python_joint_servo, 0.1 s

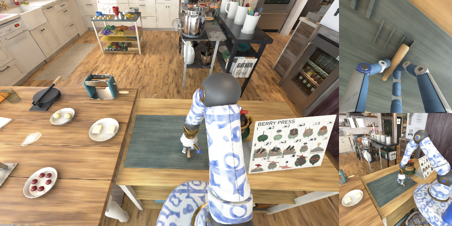R joints -8 40 0 121 0 19 -82, 443 56 24, 1 0 -100, -1 100 0, 9, tips 0 -21 146, 6 6 142, -5 6 143. Torso joints 572. Base. Camera 19 153 796, 68 1 -74, 2 -100 0
arm.servo_j([-0.147, 0.693, -0.001, 2.111, 0.002, 0.328, -1.433])
arm.gripper.move(0.009)
arm.move_thumb(0.000, -0.021, 0.146)
arm.move_index(0.006, 0.006, 0.142)
arm.move_middle(-0.005, 0.006, 0.143)
torso.move(0.572)
base.move(0.000, 0.000, 0.000)

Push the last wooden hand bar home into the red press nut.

arm.servo_j([-0.146, 0.679, -0.001, 2.114, 0.001, 0.339, -1.432])
arm.gripper.move(0.021)
arm.move_thumb(0.000, 0.008, 0.129)
arm.move_index(-0.019, -0.011, 0.119)
arm.move_middle(0.022, -0.013, 0.117)
